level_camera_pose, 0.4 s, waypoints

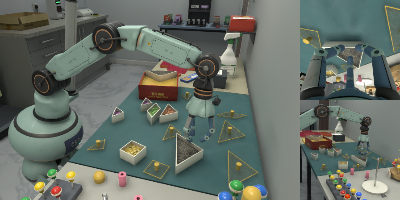R 156 469 668, -9 99 -8, 15 -6 -99, 32, tips 0 -24 146, 21 12 147, -20 12 147. Base. Camera 537, 0 44 90, 100 0 0
R539617417491599492515494401032t500500500i500500500m500500500 B500500500

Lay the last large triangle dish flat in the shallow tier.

R539621417491599492515494401013t500509501i491495500m509495500
